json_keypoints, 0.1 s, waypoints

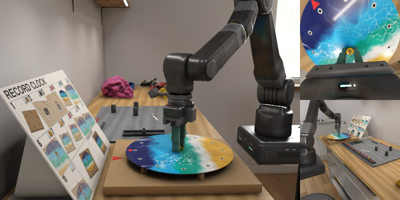R 507 374 61, 1 0 -100, -52 -86 -1, 24. Base. Camera 607 1142 344, -2 -98 -19, -100 3 0
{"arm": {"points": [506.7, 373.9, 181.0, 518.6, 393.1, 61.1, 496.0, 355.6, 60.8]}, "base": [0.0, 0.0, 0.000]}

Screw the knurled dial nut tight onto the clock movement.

{"arm": {"points": [506.0, 373.8, 181.0, 515.5, 388.2, 61.0, 498.0, 359.5, 60.9]}, "base": [0.1, -0.7, 0.000]}
